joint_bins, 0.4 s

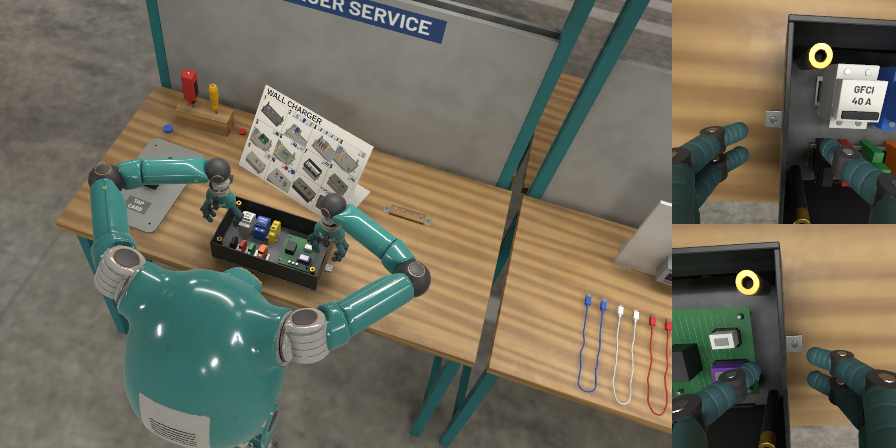R joints 76 58 -63 109 -95 90 -23, 431 -171 84, 0 1 -100, 0 -100 -1, 40, tips 0 -29 145, 12 27 146, -12 28 147. L joints 76 57 -63 109 -95 91 -23, 431 165 83, 0 -1 -100, -1 -100 1, 61, tips 0 40 145, 12 -39 147, -12 -39 146. Torso joints 480. Base. Camera -616 -405 1737, 57 12 -81, 31 -95 8

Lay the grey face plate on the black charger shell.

140 149 144 142 153 144 147 81 128 128 128 128 128 128 128 128 128 134 147 139 124 144 137 109 125 128 128 128 128 128 128 128 128 128 128 128 128 128
